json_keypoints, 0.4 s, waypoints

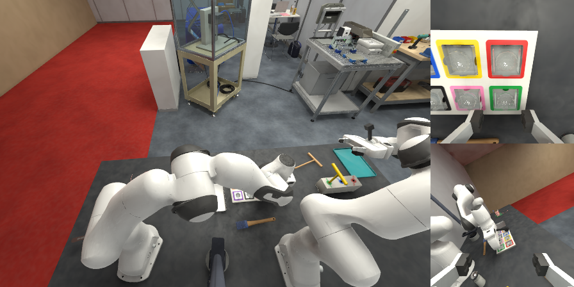R 480 -619 1112, 0 100 0, 90 0 -43, 80. L 338 -280 874, 1 -1 -100, 15 -99 1, 49. Camera -82 4 1730, 65 4 -76, 6 -100 0
{"right": {"points": [479.5, -739.2, 1112.0, 434.6, -619.2, 1133.7, 524.7, -619.3, 1090.4]}, "left": {"points": [337.2, -278.9, 993.5, 343.2, -313.7, 873.8, 332.5, -245.6, 873.3]}}

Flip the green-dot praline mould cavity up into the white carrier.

{"right": {"points": [479.5, -739.2, 1112.0, 434.6, -619.2, 1133.7, 524.7, -619.3, 1090.3]}, "left": {"points": [367.6, -220.3, 1057.6, 375.2, -270.0, 937.7, 359.8, -171.2, 937.5]}}
